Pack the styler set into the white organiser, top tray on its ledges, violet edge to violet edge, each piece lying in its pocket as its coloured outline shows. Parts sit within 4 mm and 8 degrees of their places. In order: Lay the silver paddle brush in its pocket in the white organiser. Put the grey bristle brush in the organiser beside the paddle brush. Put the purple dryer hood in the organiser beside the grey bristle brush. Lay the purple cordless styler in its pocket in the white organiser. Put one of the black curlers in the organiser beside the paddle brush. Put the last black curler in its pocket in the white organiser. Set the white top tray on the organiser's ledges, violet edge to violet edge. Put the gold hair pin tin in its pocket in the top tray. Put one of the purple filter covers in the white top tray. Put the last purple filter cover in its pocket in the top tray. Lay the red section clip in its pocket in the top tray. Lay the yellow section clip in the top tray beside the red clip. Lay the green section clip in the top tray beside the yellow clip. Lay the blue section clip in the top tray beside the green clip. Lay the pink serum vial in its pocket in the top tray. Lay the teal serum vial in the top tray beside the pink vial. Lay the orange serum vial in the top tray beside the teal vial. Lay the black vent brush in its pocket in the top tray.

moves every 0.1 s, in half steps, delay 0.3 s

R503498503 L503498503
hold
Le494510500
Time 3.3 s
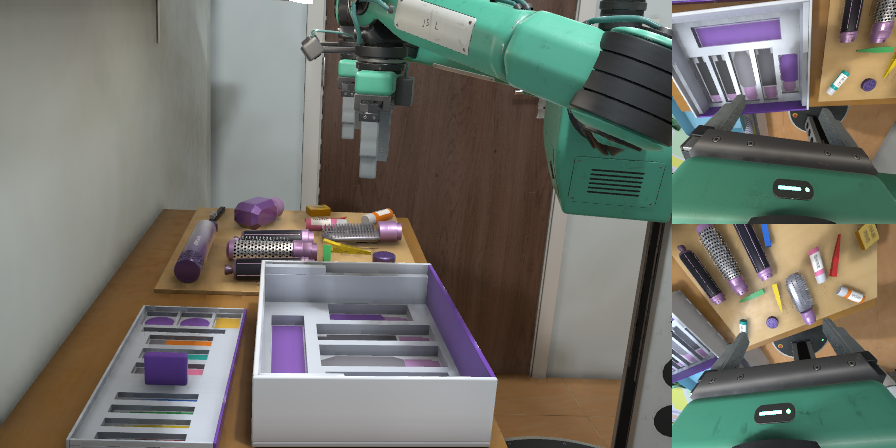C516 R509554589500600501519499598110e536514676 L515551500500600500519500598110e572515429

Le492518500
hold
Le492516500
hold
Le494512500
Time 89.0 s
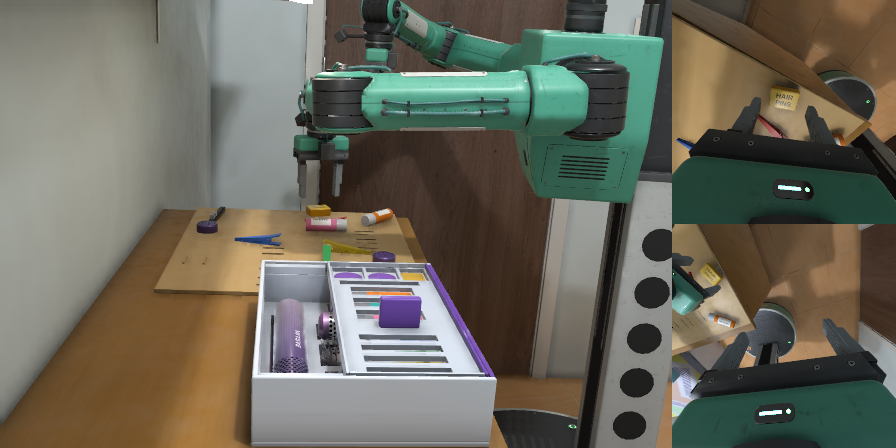C516 R524554692499600500512500599110e574522766 L495600648500600500594500535066e505536555

L503504497
hold
hold
hold
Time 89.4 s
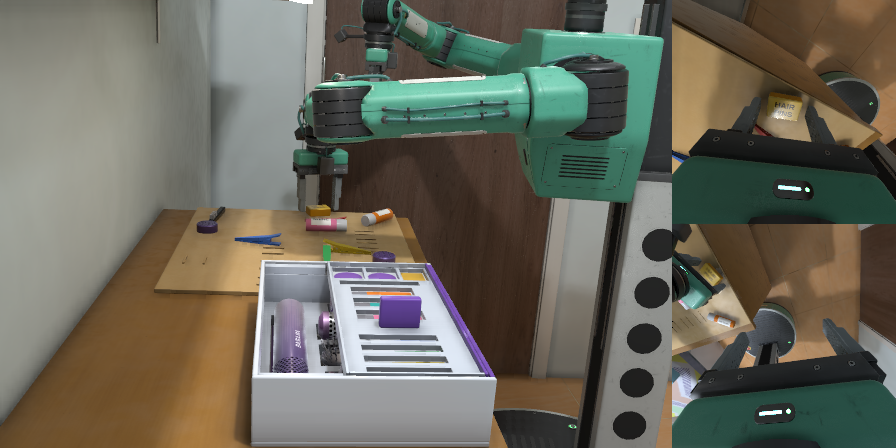C516 R524554692499600500512500599110e574522766 L495606648500600500594500535066e506540556

L501498499500500500479
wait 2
L501498499500500500496
L503484497
L504462493
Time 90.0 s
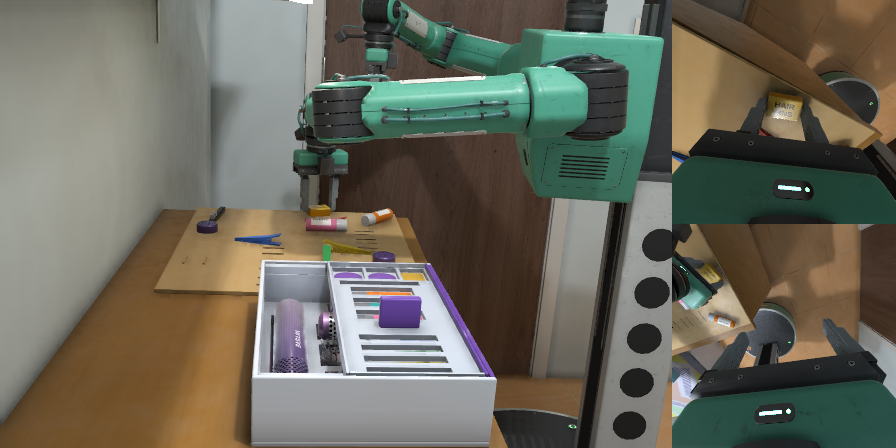C516 R524554692499600500512500599110e574522766 L495606648500600500594500535051e506540556

L509450467501492501500
L520454425501480499500e501474421
L528464391503470497500
L534474375501466496500
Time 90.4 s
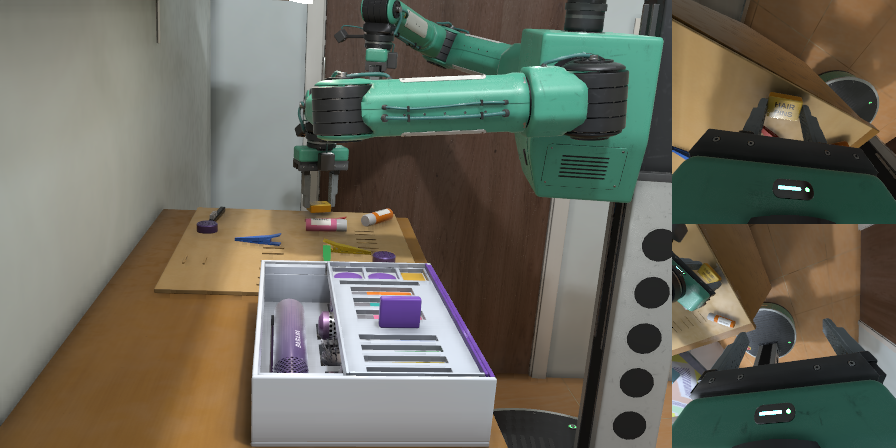C516 R524554692499600500512500599110e574522766 L495603647500600499594500535047e505539555

L537480372500466497500
L537482372500466497500e537490375
L536482373500466497500e547488373
L536482371500466497500e558488373
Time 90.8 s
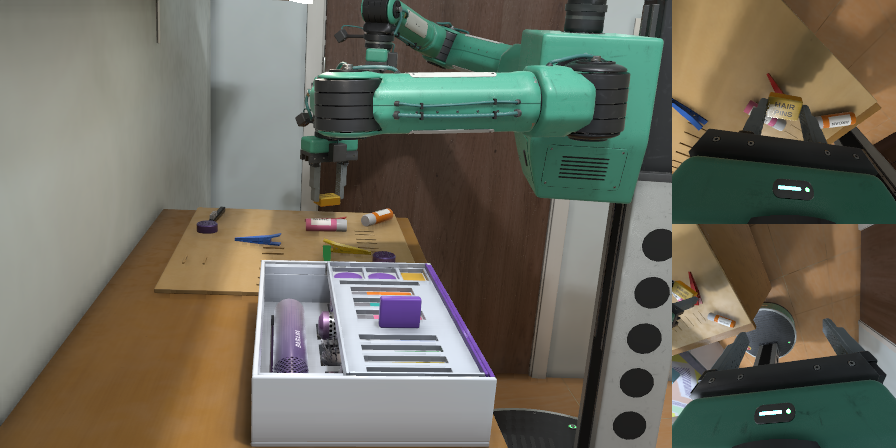C516 R524554692499600500512500599110e574522766 L500595627501600501585499553047e507535533

L536484371500466497500
L536482371500466497500
L536482371501466499500
L536482373501466499500
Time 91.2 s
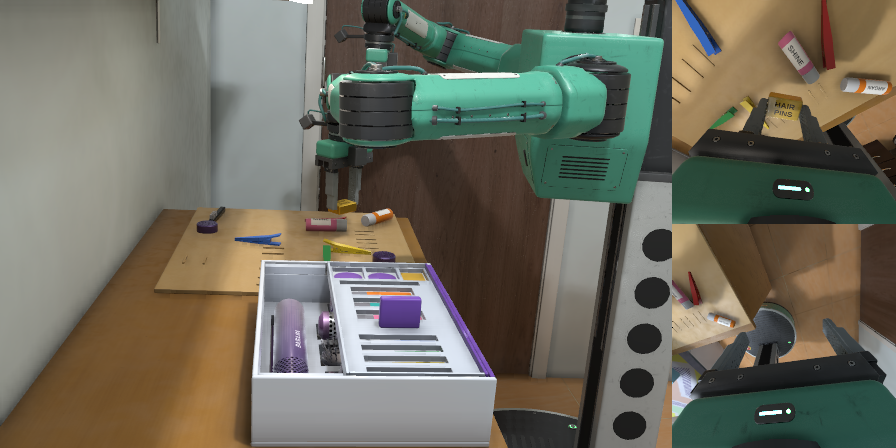C516 R524554692499600500512500599110e574522766 L508592599501600502569497572047e518532505

L536484373501466499500
L534484372501466499500e631494404
L534482372501466499500e643494418
L534482372501466499500e649498432
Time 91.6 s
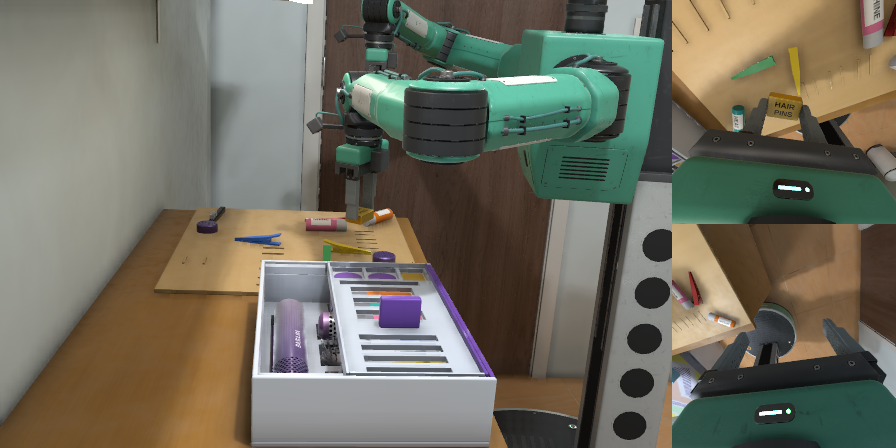C516 R524554692499600500512500599110e574522766 L515588571501600504548496588047e539532479

L536484373501466499500
L534482375500466497500
L533484376501466499500
L532490381500466500500
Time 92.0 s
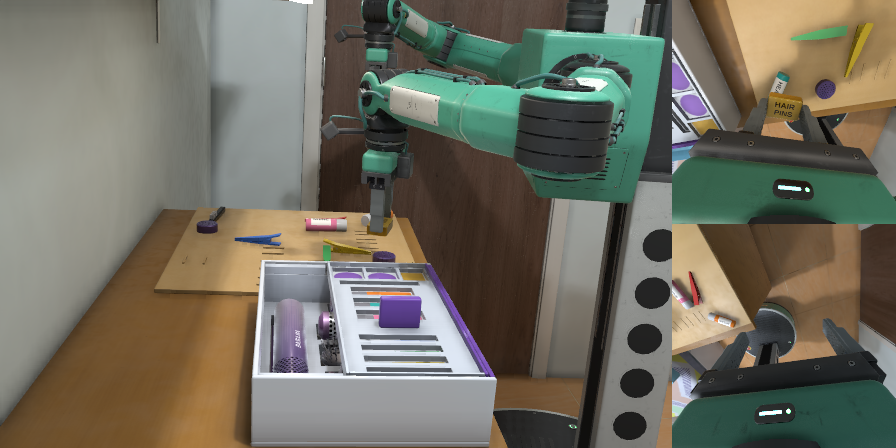C516 R524554691499600500512500599110e574522766 L523585543501600506524494597047e570531460

L526504406500474500500e598508497
Re496506499 L516524449500488500500e550508500
L505528480499496499500
L501514496
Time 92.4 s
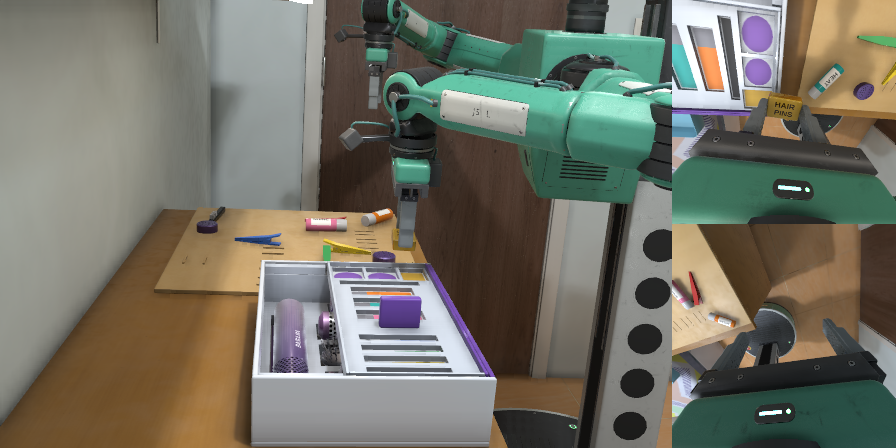C516 R524554691499600500512500599110e574522766 L530582516500600508498492600047e603531454

hold
hold
hold
hold
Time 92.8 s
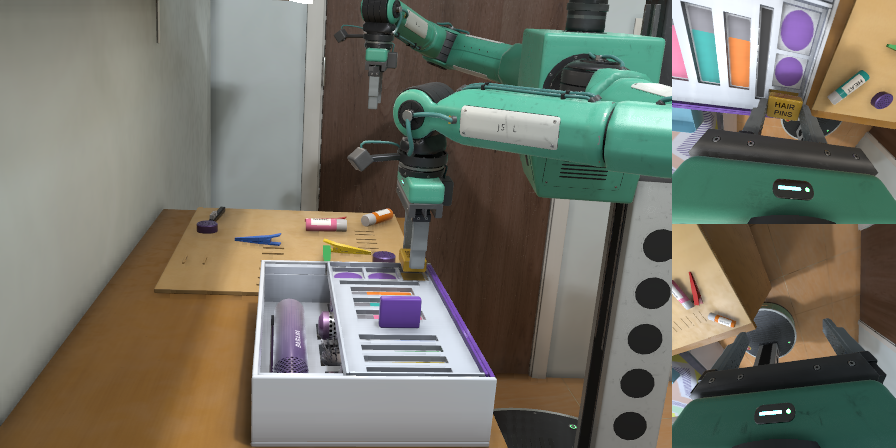C516 R524554691499600500512500599110e574523766 L532586509500600508492492599047e610532454

hold
L501498504
hold
hold
L501498501
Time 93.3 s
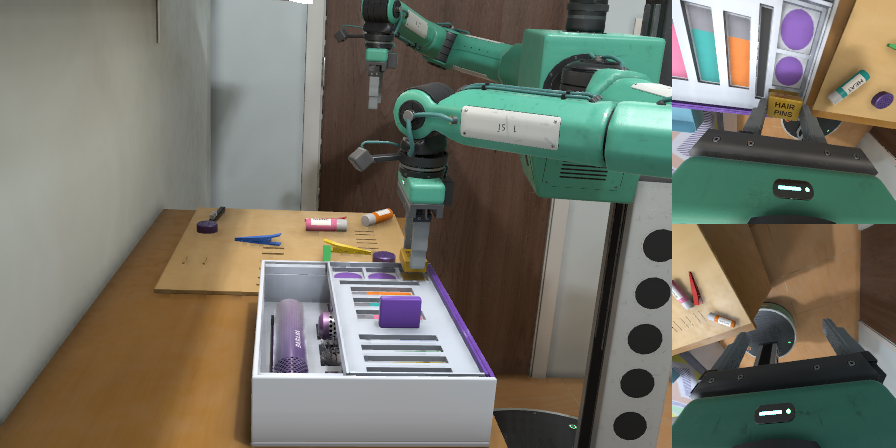C516 R524554691499600500512500599110e574523766 L532586509500600508492492599047e610532454

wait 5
L506500500
L510502498
L507506498
L503512500
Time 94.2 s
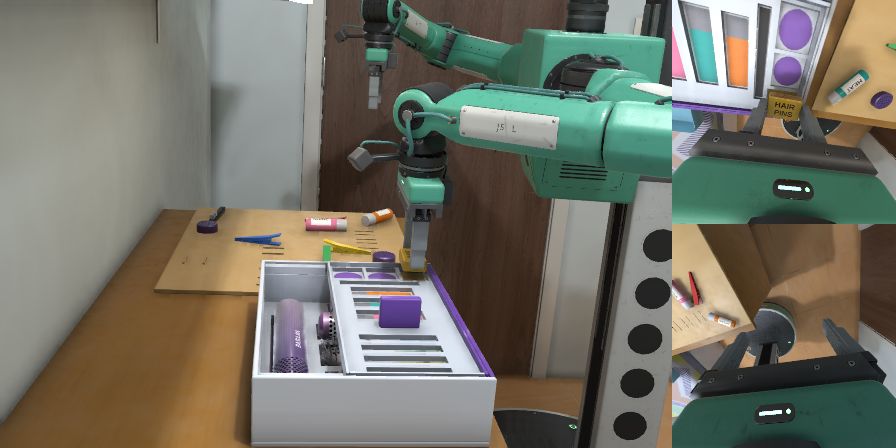C516 R524554691499600500512500599110e574523766 L532586510500600508492492599047e610532454

L501516501
L501516501
L503508500
hold
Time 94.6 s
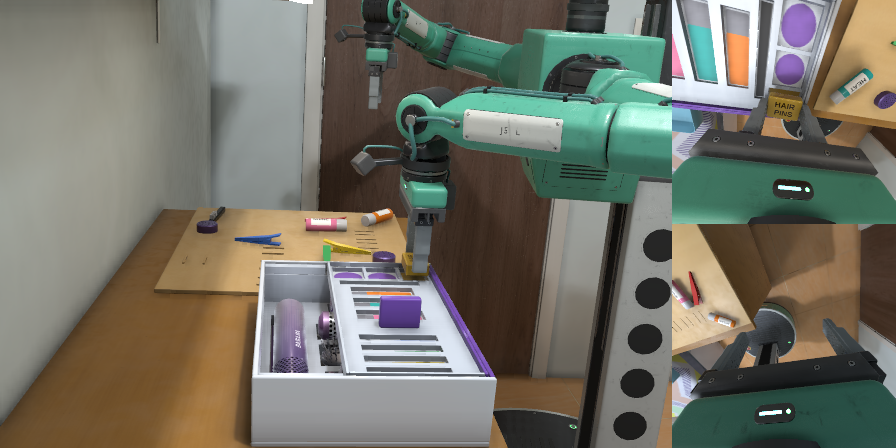C516 R524554691499600500512500599110e574523766 L533588509500600508492492599047e611532454

hold
hold
L501498501500500500510
L501498501500500500505
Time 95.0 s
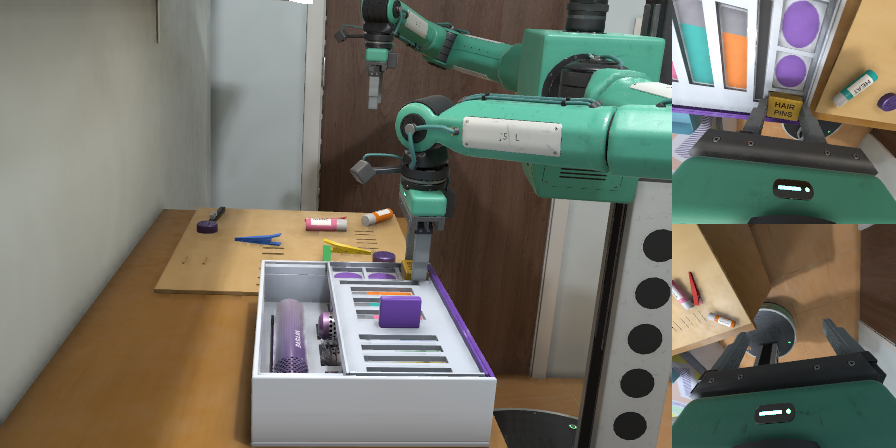C516 R524554691499600500512500599110e574523766 L533591509500600508492492599047e611532454

hold
hold
L503494500
L503484500
L500476508
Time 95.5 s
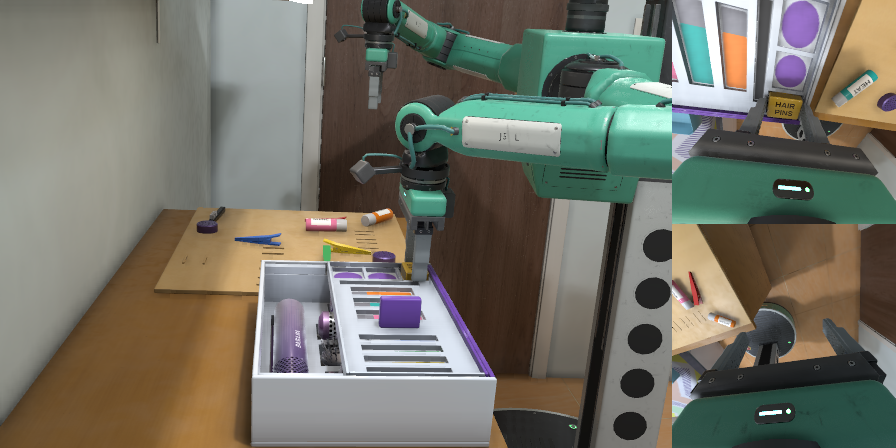C516 R524554691499600500512500599110e574523766 L533591509500600508492492599052e611532454

L498474523
L491478553499500501500
L485490588496500501500
L481500612494500500500
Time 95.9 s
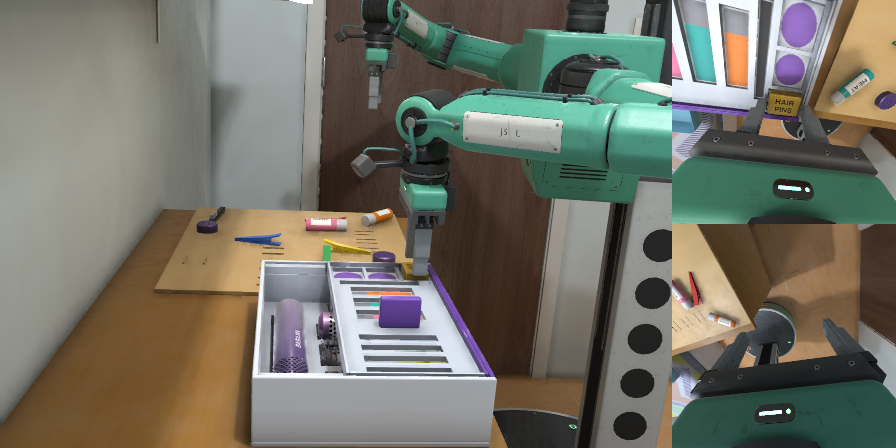C516 R524554691499600500512500599110e574523766 L533588510500600508492492599052e610532454

L480508622496500499500
L484512626497500500500
Re500500500 L490514626497500500500e345500551
L497512622497500500500e350498567
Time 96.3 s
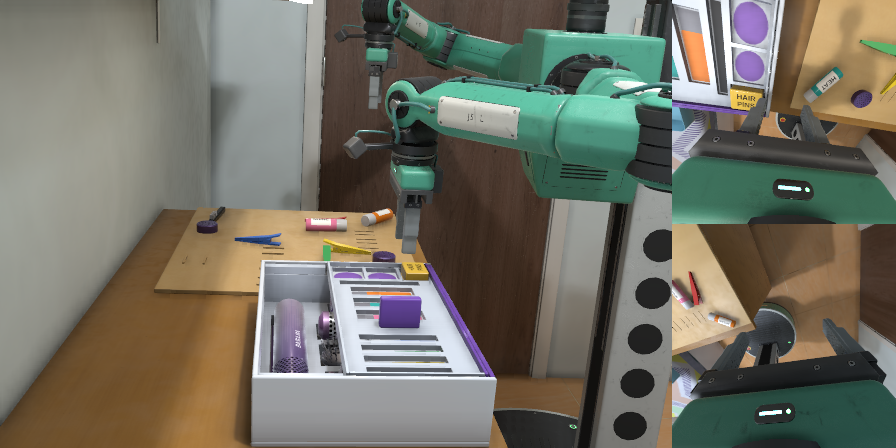C516 R524554691499600501512500599110e574523766 L529586527499600505492495600052e592531455

L502512619497500500500e359500578
L506510600497500500500
L506506572
L504504540
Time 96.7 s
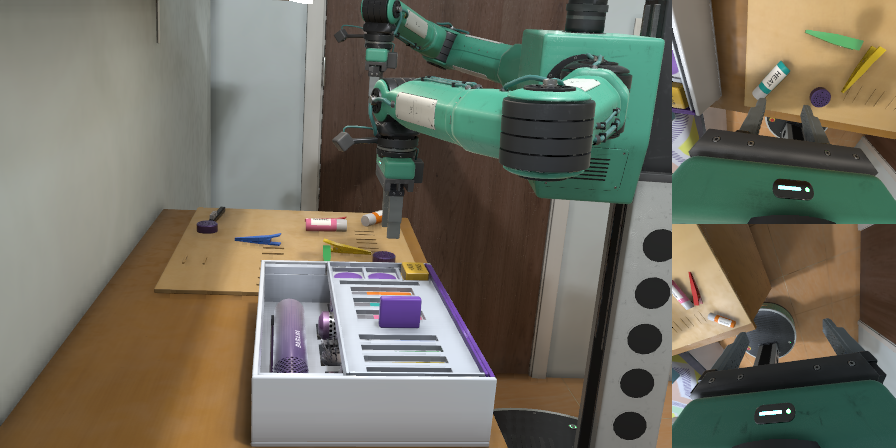C516 R524554691499600501512500599110e574523766 L526589554500600502492498600052e558531466

L503500514
hold
hold
hold
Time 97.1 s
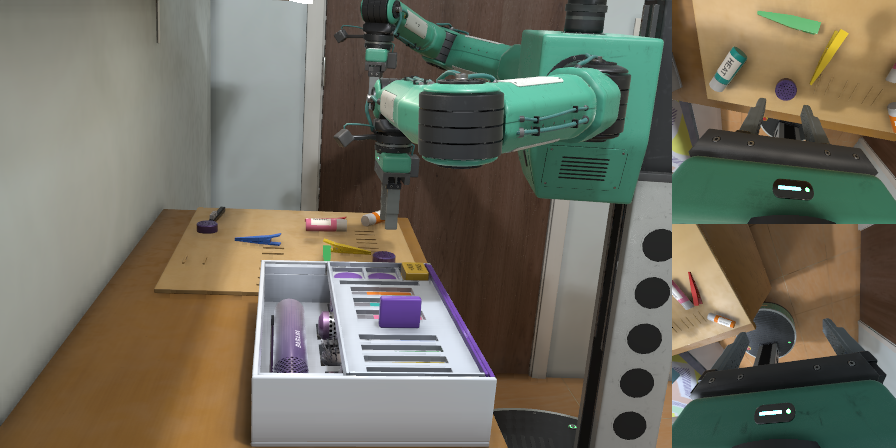C516 R524554692499600500512500599110e574523766 L527591570500600500492500600052e540532479

hold
hold
L501500499
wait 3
L501518499499500501508
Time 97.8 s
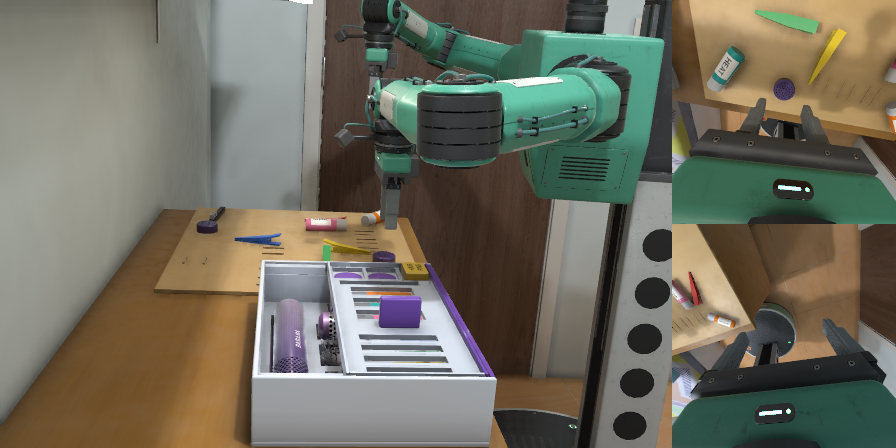C516 R524554692499600500512500599110e574523766 L527591571500600500492500600052e539532479

L499540499
L499556499
L500558500
L503548500500502500500
L503534500
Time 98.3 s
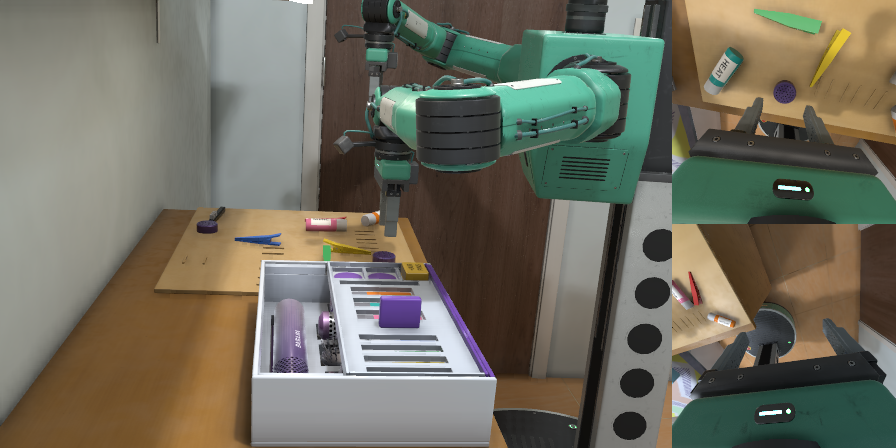C516 R524554692499600500512500599110e574523766 L527595571500600500492500600060e539534479

L501516499e499502501
hold
L501498501
hold
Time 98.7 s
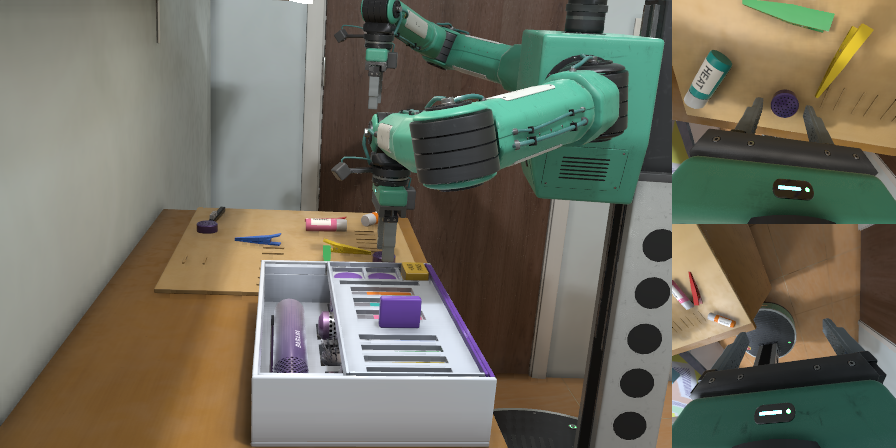C516 R524554692499600500512500599110e574523766 L526606571500600500493500600060e539540480

hold
hold
L501498499500500500478
hold
hold
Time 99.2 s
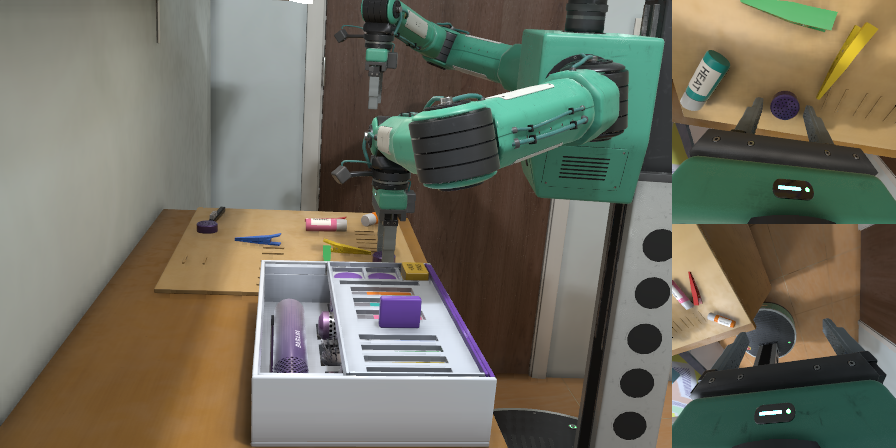C516 R524554692499600500512500599110e574523766 L526607571500600500493500600060e539539480

hold
L501486499
L501466496500500500496
L495450476
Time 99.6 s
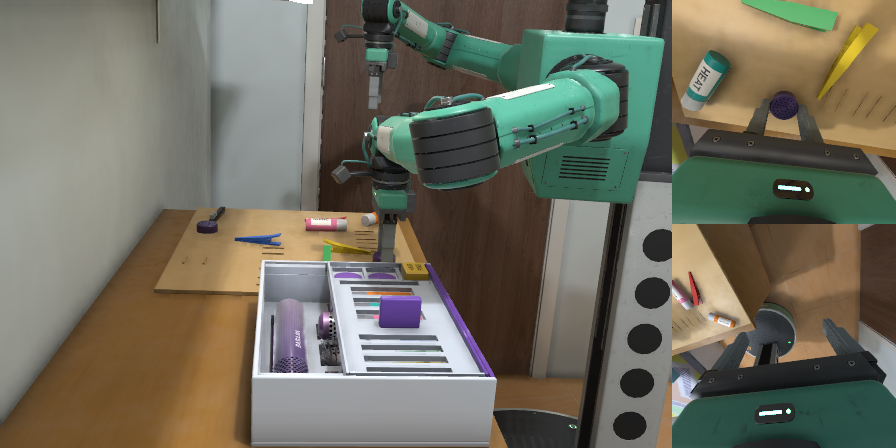C516 R524554692499600500512500599110e574523766 L526607571500600500493500600041e539539480

L485444441503498500500
L477446411506498500500
L471454394506500500500
L470462387504500501500
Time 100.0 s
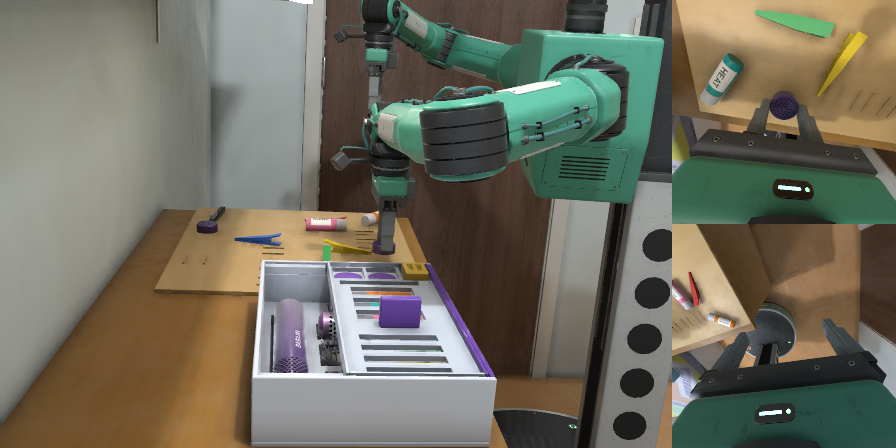C516 R524554692499600500512500599110e574523766 L525599567500600500493500600041e541536477

L468464386504500501500
L468466386503500500500
L468470386503500500500
L470478387504500501500
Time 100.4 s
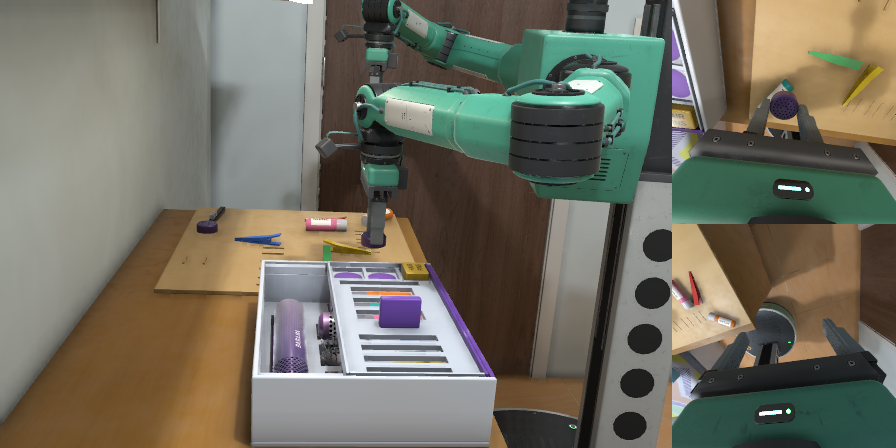C516 R524554691499600500512500599110e574523766 L519589543500600505493495600041e564532463

L471490389504500501500
L477504411
L485514444501500501500
L492514473
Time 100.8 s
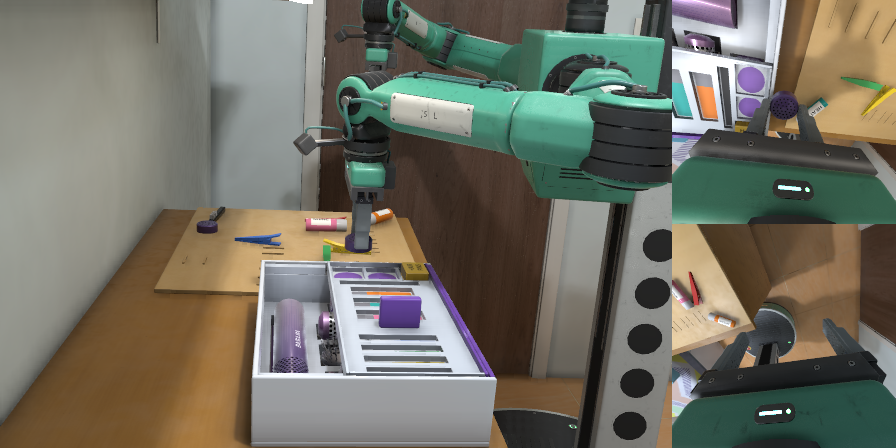C516 R524554691499600500512500599110e574523766 L512584519499600509493491599041e584531456

hold
L503500500
hold
hold
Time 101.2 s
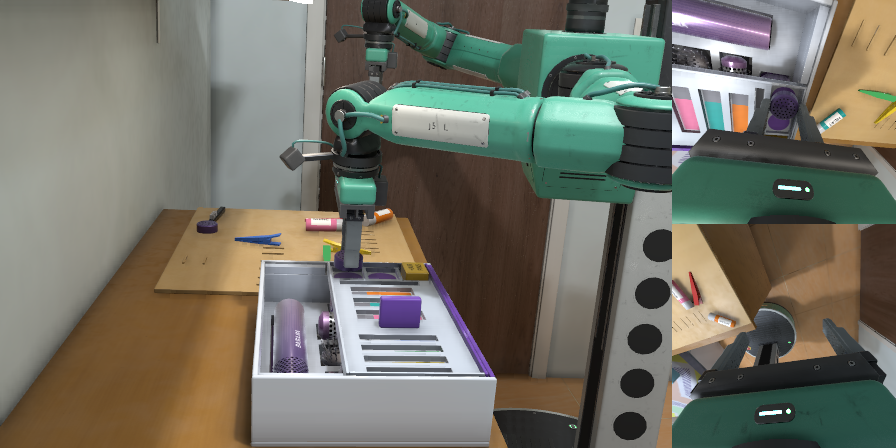C516 R524554691499600500512500599110e574523766 L508587507499599511493489599041e590531455

hold
hold
L501498504
hold
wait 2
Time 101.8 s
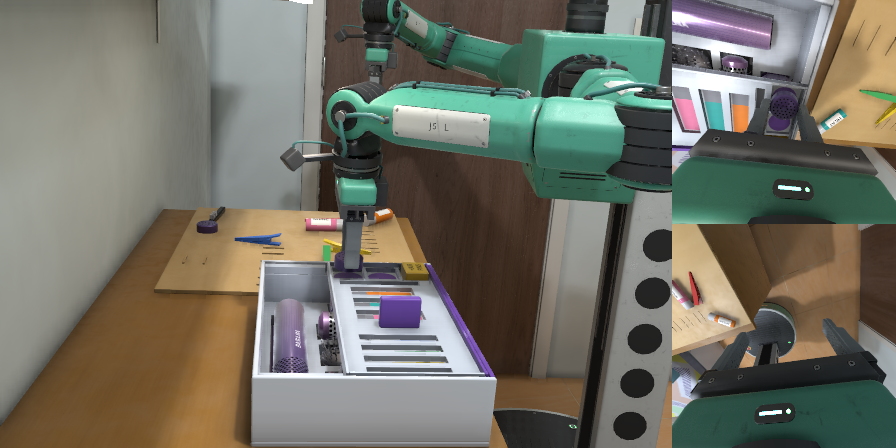C516 R524554691499600500512500599110e574523766 L508587507499599511493489599041e590531455

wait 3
L501504501
L503512503
L504516501
L503516500
hold
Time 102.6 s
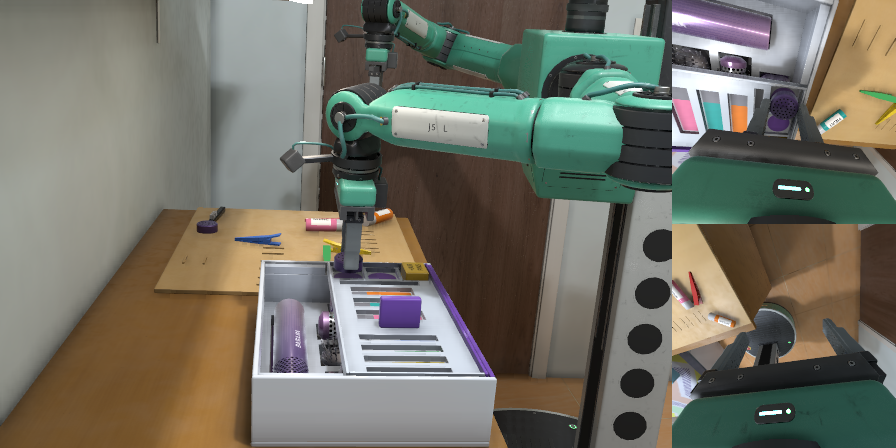C516 R524554691499600500512500599110e574523766 L508588508499599511493489599041e590531455

hold
L501498501
hold
L501498501500500500510
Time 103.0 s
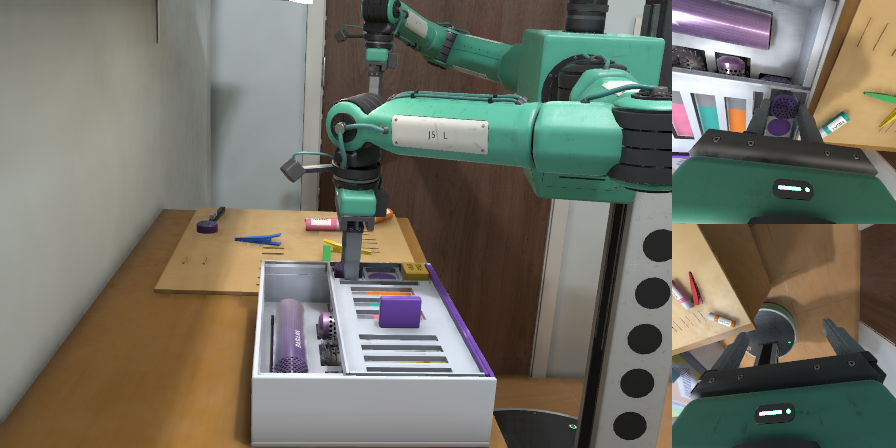C516 R524554691499600500512500599110e574523766 L509590508499599511493489599041e590531455

L501498501500500500505
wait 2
L503496500
L503488500
L501480501
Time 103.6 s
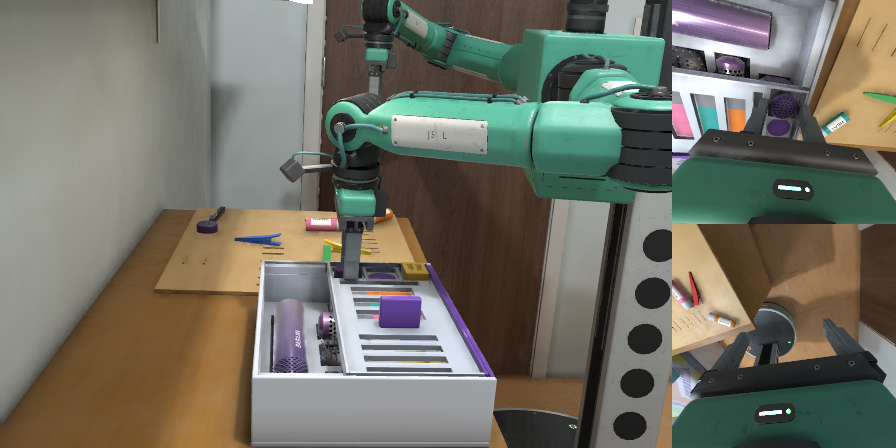C516 R524554691499600500512500599110e574523766 L508591508499599511493489599046e590531455

L493474513500498500500
L479474530500496500500
L457482562497490500500
Re499502499 L439492589497486500500e390496530
